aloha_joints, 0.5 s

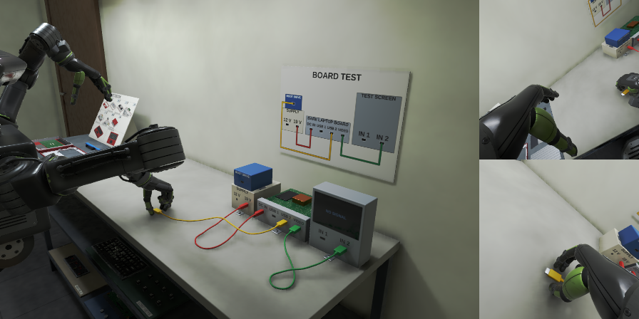R joints 111 41 -119 131 -128 64 -84, 418 -104 15, 0 5 -100, 99 14 0, 30, tips 15 24 125, 24 69 126, 6 69 125, -10 40 66, -21 39 59. L joints 142 41 -80 112 108 -104 73, 332 133 359, 0 0 -100, -100 0 0, 96, tips 15 12 123, 21 -106 124, 4 -106 125, -13 -107 122, -28 -104 102. Torso joints 328. Base. Camera -61 -1048 521, 63 71 -31, 75 -67 0
[2.471, 0.719, -1.396, 1.947, 1.882, -1.813, 1.282, 1.00, 0.015, 0.012, 0.123, 0.021, -0.106, 0.124, 0.004, -0.106, 0.125, -0.013, -0.107, 0.122, -0.028, -0.104, 0.102, 1.934, 0.711, -2.077, 2.293, -2.240, 1.116, -1.462, 0.32, 0.015, 0.024, 0.125, 0.024, 0.069, 0.126, 0.006, 0.069, 0.125, -0.010, 0.040, 0.066, -0.021, 0.039, 0.059, 0.328, 0.000, 0.000, 0.000]

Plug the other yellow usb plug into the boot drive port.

[2.470, 0.719, -1.396, 1.946, 1.882, -1.813, 1.281, 1.00, 0.015, 0.012, 0.123, 0.021, -0.106, 0.124, 0.004, -0.106, 0.125, -0.013, -0.107, 0.122, -0.028, -0.104, 0.102, 1.927, 0.711, -2.080, 2.306, -2.266, 1.126, -1.443, 0.00, 0.015, 0.033, 0.125, 0.024, 0.058, 0.126, 0.006, 0.060, 0.126, -0.010, 0.040, 0.066, -0.021, 0.039, 0.059, 0.328, 0.000, 0.000, 0.000]
